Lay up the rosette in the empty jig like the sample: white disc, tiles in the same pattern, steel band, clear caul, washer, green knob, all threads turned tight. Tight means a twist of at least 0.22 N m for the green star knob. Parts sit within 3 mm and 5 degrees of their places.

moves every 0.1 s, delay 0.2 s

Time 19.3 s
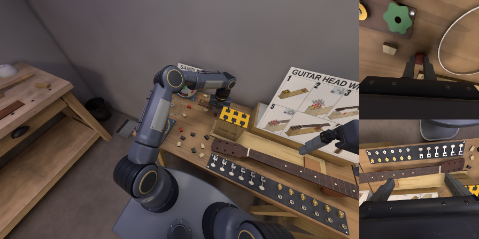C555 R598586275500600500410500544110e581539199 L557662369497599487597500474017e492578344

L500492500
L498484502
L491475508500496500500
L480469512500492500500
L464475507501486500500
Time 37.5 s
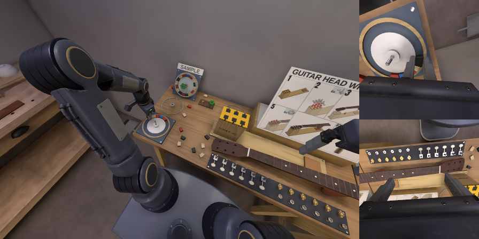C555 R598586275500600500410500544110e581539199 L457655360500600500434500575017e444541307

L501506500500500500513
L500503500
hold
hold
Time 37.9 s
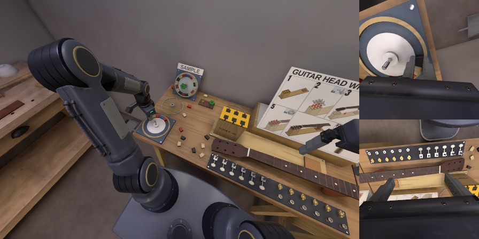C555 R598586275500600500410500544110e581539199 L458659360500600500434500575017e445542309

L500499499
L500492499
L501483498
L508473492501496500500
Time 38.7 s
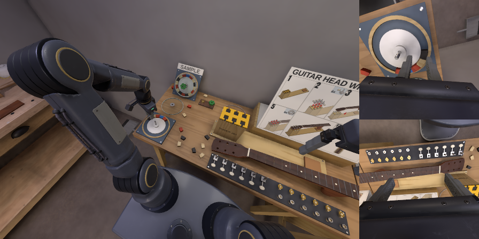C555 R598586275500600500410500544110e581539199 L462648357500600501429500571030e444538300

L544505459500479500500
L544507460500480499500
L543508460500480499500
L541512462499481499500
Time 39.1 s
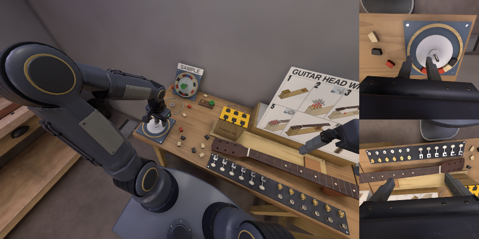C555 R598586275500600500410500544110e581539199 L480647340499600501412499547030e444536293

L536515467499484499500
L526517476499488499500
L515516485500493499500
L506510493500496499500
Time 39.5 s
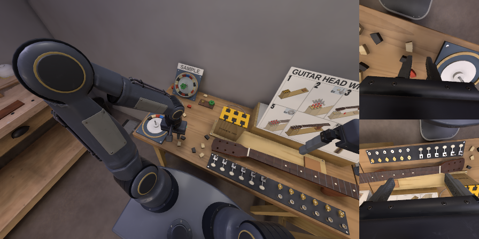C555 R598586275500600500410500544110e581539199 L497652324500600501402499521030e450536299

hold
hold
hold
hold
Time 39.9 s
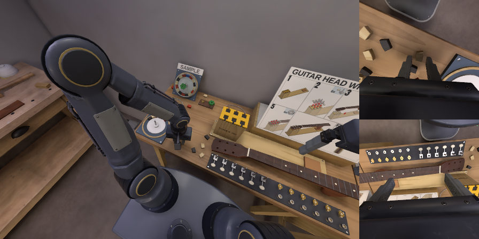C555 R598586275500600500410500544110e581539199 L501656320500600500401500514030e455536303

hold
hold
L499500501
hold
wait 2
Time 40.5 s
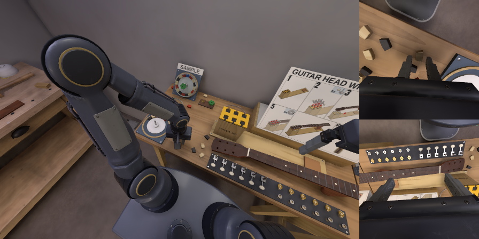C555 R598586275500600500410500544110e581539199 L501656321500600500401500514030e455536303

L500506498500503500500
L499512497500505500500
L499513498
L499511498500501500500
L499506499
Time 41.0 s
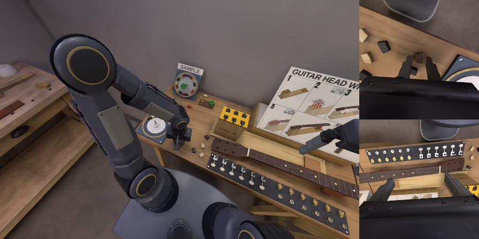C555 R598586275500600500410500544110e581539199 L501659320500600500402500518030e457537305

hold
L500499499500500500500
L500499499500500500470
hold
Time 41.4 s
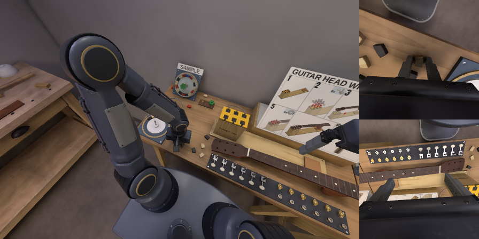C555 R598586275500600500410500544110e581539199 L501662320500600500402500519030e460538307

hold
hold
hold
hold
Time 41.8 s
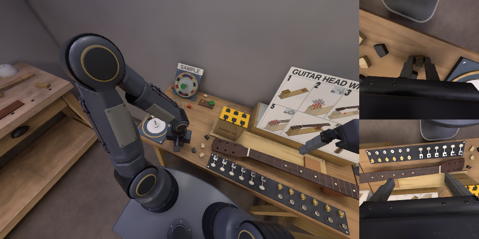C555 R598586275500600500410500544110e581539199 L501662320500600500402500519017e460538307

L499499500
L499492500
L498484500
L491475505500502500500
L482470512500503500500
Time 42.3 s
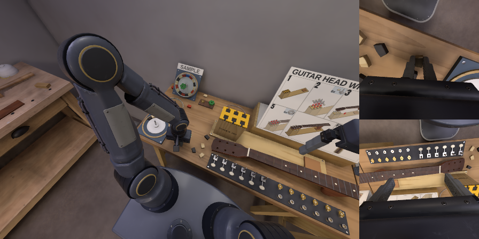C555 R598586275500600500410500544110e581539199 L501661320500600500402500519017e458537306

L470473521500504500500
L461480528500506501500
L457486531500507501500
L455490532500507501500
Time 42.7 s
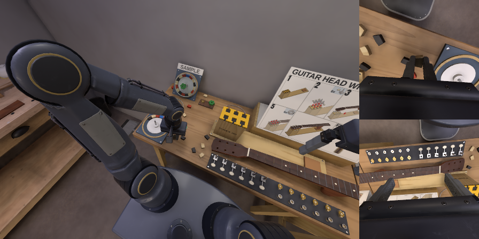C555 R598586275500600500410500544110e581539200 L494649326501600500403501523017e447535295

L455493533500507501500
L456495532501507501500
L457499531501507501500
L460505529500507501500
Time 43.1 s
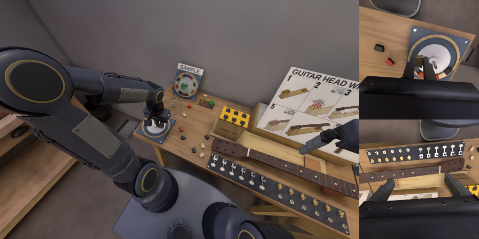C555 R598586275500600500410500544110e581539199 L475644340501600499406501533017e442535289

L466516525500505501500
L474523519501504500500
L486521510
L495515503
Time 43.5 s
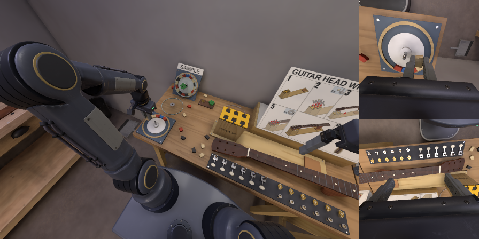C555 R598586275500600500410500544110e581539199 L459645351500600499409500541017e443537295

L499507500
L500502499
hold
hold
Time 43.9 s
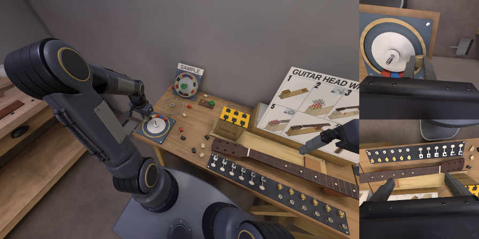C555 R598586275500600500410500544110e581539199 L454654355500600500410500544017e444538301

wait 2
L500502499
L499505499
L499508498
L500509499
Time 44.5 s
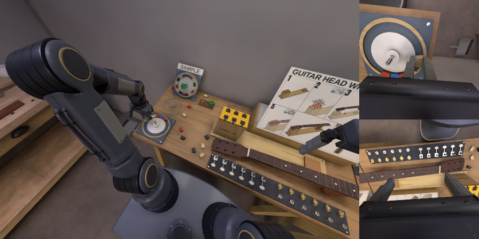C555 R598586275500600500410500544110e581539199 L454655355500600500410500544017e444539302

L500508500
L500507500500500500513
hold
hold
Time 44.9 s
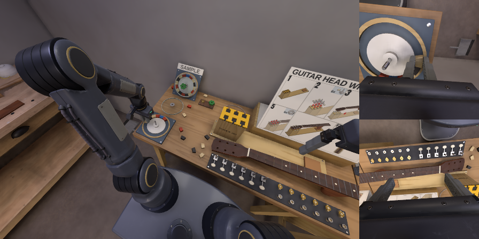C555 R598586275500600500410500544110e581539199 L454658355500600500410500544017e445540305

hold
hold
hold
L500498500
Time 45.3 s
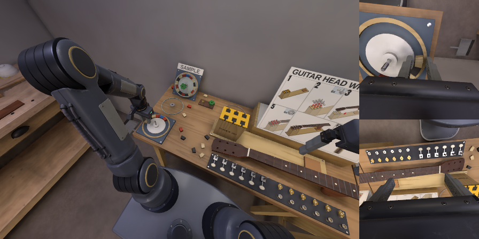C555 R598586275500600500410500544110e581539199 L454659355500600500410500544030e445540306

L500492500
L502484500500500500508
L512476505501500500500
L525472511503500500500
L539479518504499501500
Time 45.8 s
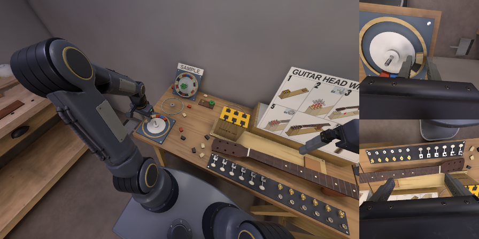C555 R598586275500600500410500544110e581539199 L455654355500600500410500544030e444539303

L548489523505499501500
L554495526506499500500
L554498526506499500500
L553499525505499500500
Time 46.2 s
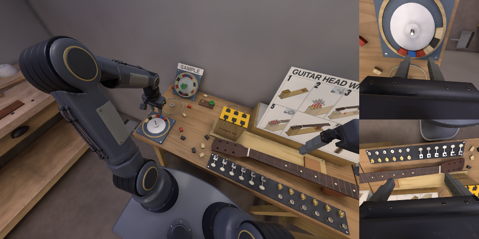C555 R598586275500600500410500544110e581539199 L473647364499600507410496543038e448538304

L554498525506499500500
L553498525506499500500e528510523
L554498525506499500500
L552499525506499500500
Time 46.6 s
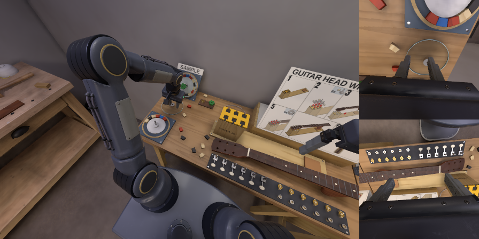C555 R598586275500600500410500544110e581539199 L494646374498599514409493541038e459541314

L553498525506499500500
L552498525506499500500
L552499525506499500500
L548503526506499500500
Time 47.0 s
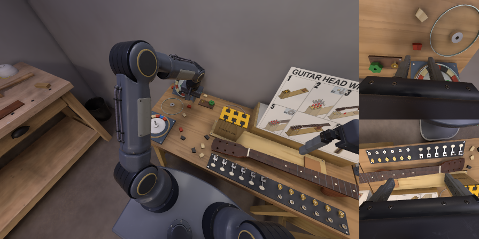C555 R598586275500600500410500544110e581539199 L520646387497597523408488538038e474547323

L545507528506499499500
L535515529505500499500
L524520529503500500500
L511518522502500500500
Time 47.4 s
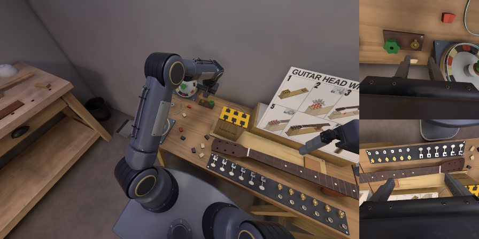C555 R598586275500600500410500544110e581539199 L539648398497595530408486536038e491558330

L502513513
L498506505
hold
L499500500
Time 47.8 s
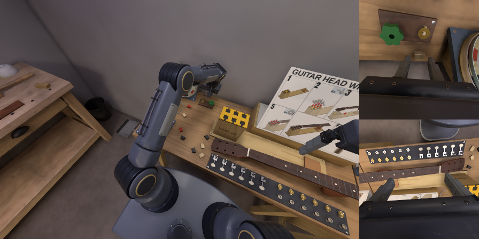C555 R598586275500600500410500544110e581539199 L546656407496595532408484535038e499569335

hold
L499500500
L499505501
L499511503
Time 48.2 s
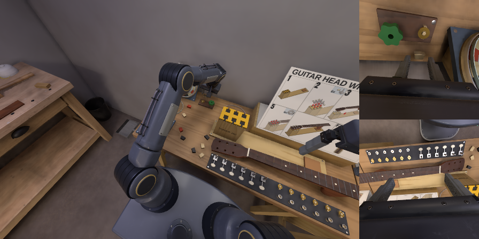C555 R598586275500600500410500544110e581539199 L546656408497594533408484535038e499569336

L498513504500499499500
L498511503500499499496
L498505502
L499501500
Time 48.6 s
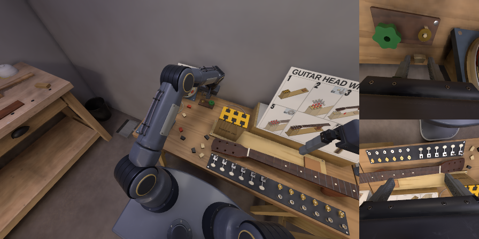C555 R598586275500600500410500544110e581539199 L546661409497594533407485534038e500572337

hold
L500499499500500500496
hold
L499500499500500500496
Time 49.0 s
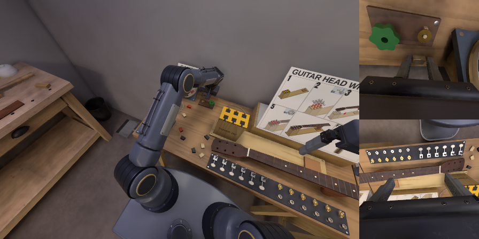C555 R598586275500600500410500544110e581539199 L546662410497594533407485534030e500572338

hold
L499500499500500500496
hold
L499498499
L499492497
L498485492
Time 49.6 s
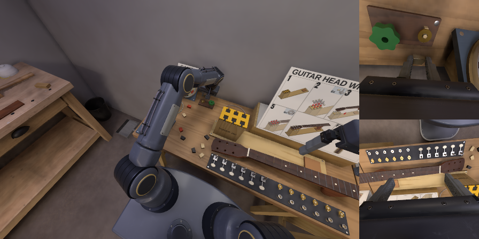C555 R598586275500600500410500544110e581539199 L546662410497594533407485534027e500572338

L491481480
L480480469
L465485465
L452492467
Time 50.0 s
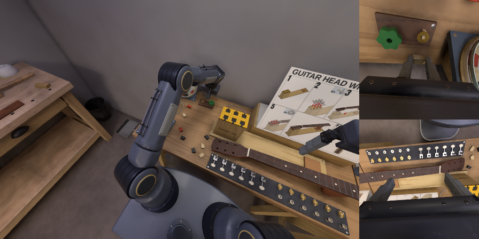C555 R598586275500600500410500544110e581539199 L545658407497594533407485534027e498566334

L446497470
L446501474
L449507477
L457513480
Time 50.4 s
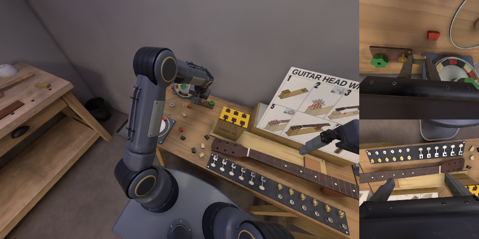C555 R598586275500600500410500544110e581539199 L526652391497594533407485535027e484551325

L470517486
L485517493e498503504
L495513497e502504506
L498508499500500500511e503503504
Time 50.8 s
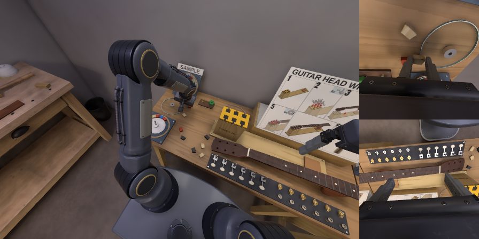C555 R598586275500600500410500544110e581539199 L509657383497594533407485534027e476546321

Le503502502
hold
L499502499
hold
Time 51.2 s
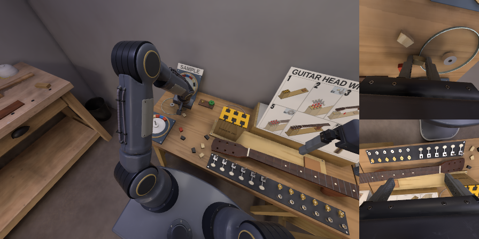C555 R598586275500600500410500544110e581539199 L506661383497594533407485534027e476547322

hold
L499498499
L499491499
L500484499500502501496
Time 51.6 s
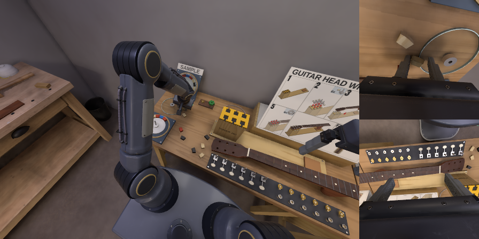C555 R598586275500600500410500544110e581539199 L506662382497595532407485534038e477547323

L500481500497516505500
L500482500493532509500
L499488501490540510500
L499495500490545510500
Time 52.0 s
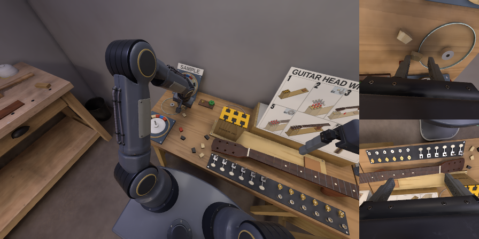C555 R598586275500600500410500544110e581539199 L506656382497595531412483544038e472546321

L499500500490546509496
L499500500490547508500
L500501500490548505500
L500502500491546503500
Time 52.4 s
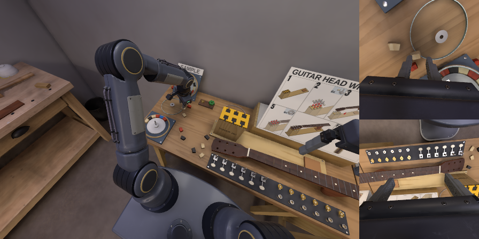C555 R598586275500600500410500544110e581539199 L506654383499598517461483590030e464549326

L499505499492541502500
L499507499494535501500
L500505499496520500500
hold
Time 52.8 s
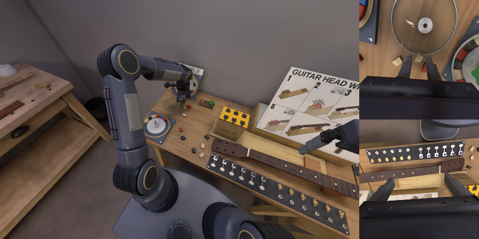C555 R598586275500600500410500544110e581539199 L506655383500600503528497596030e460555333

L499500499
hold
hold
hold
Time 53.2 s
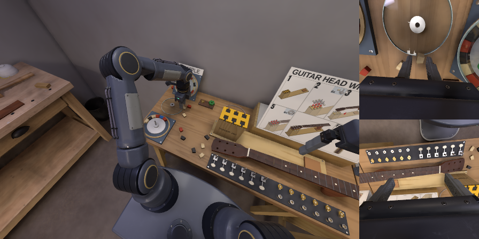C555 R598586275500600500410500544110e581539199 L506656383500600500545500589030e459558335

hold
hold
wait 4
L501505500501497500500
L503511501501495500500
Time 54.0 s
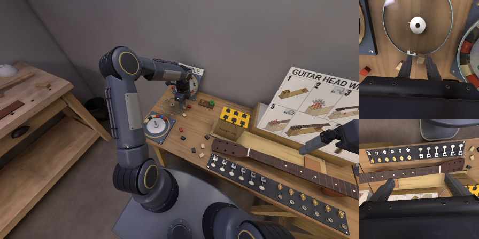C555 R598586275500600500410500544110e581539199 L506656383500600500545500590030e459558335

L503513501500496500500
L501510500500499500470
L500506499500500500500
hold
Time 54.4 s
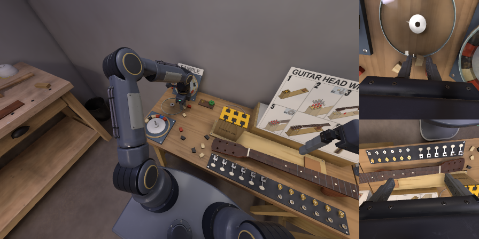C555 R598586275500600500410500544110e581539199 L507660383500600500540500592030e460559336

hold
hold
L499499499
L499498499
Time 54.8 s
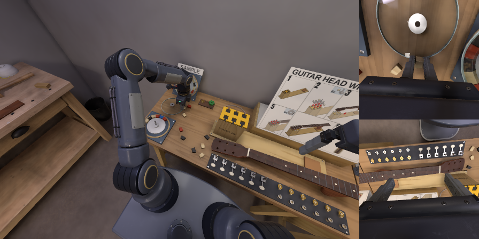C555 R598586275500600500410500544110e581539199 L507662383500600500540500592019e461560337

L500491499
L499484498500497500500
L494477493500485500500
L489474486500472500500
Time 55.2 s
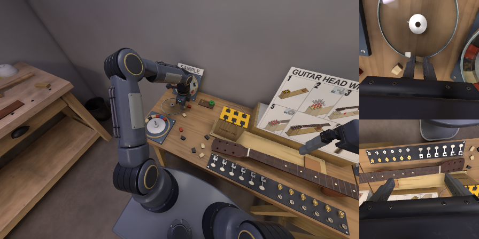C555 R598586275500600500410500544110e581539199 L507661383500600500540500592017e461559336

L485480481500462500500
L483489478500454500500
L482495478499452500500
L482497477499451499500
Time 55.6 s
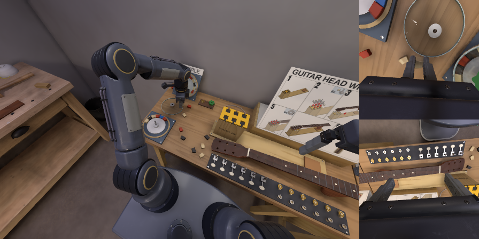C555 R598586275500600500410500544110e581539199 L503651378500600501502499600017e458551328

L482499477500451500500
L482499477500452500500
L482500477500452500500
L482501477499452500500
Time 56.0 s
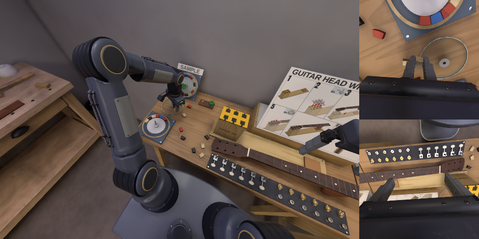C555 R598586275500600500410500544110e581539199 L495650368500600500433500575017e457544319

L482502478499452500500
L483504479500453500500
L486508481500462500500
L490510487500474500500
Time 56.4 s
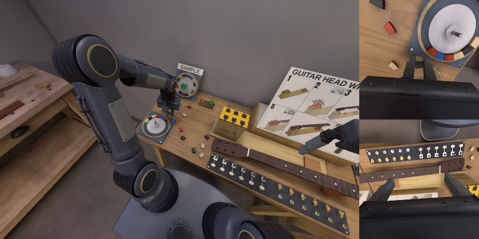C555 R598586275500600500410500544110e581539199 L487651359500600500401500511017e455540310

L495506493500486500500e497500500
L498502497
hold
L500499500500500500500
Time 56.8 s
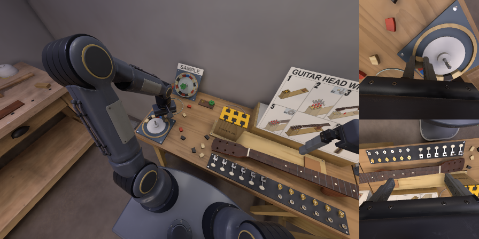C555 R598586275500600500410500544110e581539199 L483654353500600500405500468017e454539308

L500499500500501500500
L500501498500505500500
L500503496500508500500
L500504496500506500500
